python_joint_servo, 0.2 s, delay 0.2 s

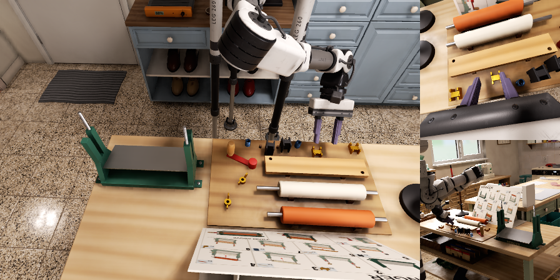R joints -11 101 -118 136 48 -90 137, 467 338 68, 59 19 -78, 31 -95 0, 42. Torso joints 663. Base. Camera 1031 214 707, -55 -25 -80, -38 92 -2
arm.servo_j([-0.187, 1.755, -2.061, 2.380, 0.836, -1.573, 2.384])
arm.gripper.move(0.042)
torso.move(0.663)
base.move(0.000, 0.000, 0.000)

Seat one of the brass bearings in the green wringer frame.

arm.servo_j([-0.155, 1.767, -2.067, 2.400, 0.829, -1.565, 2.387])
